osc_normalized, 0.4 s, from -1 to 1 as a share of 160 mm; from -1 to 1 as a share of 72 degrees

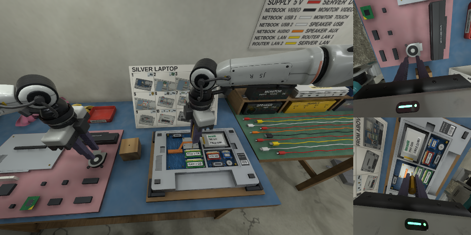R 448 -70 926, 0 -1 -100, -98 -22 0, 17. L 394 306 913, 0 0 -100, 100 5 0, 26. Base. Head 0 45. Camera 150 0 1332, 71 0 -71, 0 -100 0

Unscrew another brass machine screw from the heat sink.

[0.006, -0.001, 0.000, 0.000, 0.002, 0.697, 1.00, 0.000, 0.000, 0.000, 0.000, 0.000, 0.000, 0.60, 0.000, 0.000, 0.000, 0.000, 0.000]
